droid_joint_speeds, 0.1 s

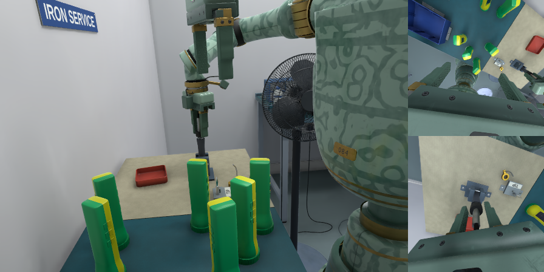R joints 82 79 -95 124 105 -92 -120, 352 -360 149, 1 0 -100, -23 97 0, 38. L joints 121 8 -98 92 147 -103 113, 411 -26 358, 0 0 -100, 0 -100 0, 110. Torso joints 370. Base. Camera 564 434 400, -26 -92 -31, -95 29 -7

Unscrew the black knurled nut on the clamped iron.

[-0.04, -0.01, 0.03, -0.01, 0.00, -0.02, 2.00, 0.65, 0.00, 0.00, 0.00, 0.00, 0.00, 0.00, 0.00, 0.00, 0.000, 0.000, 0.000, 0.00]
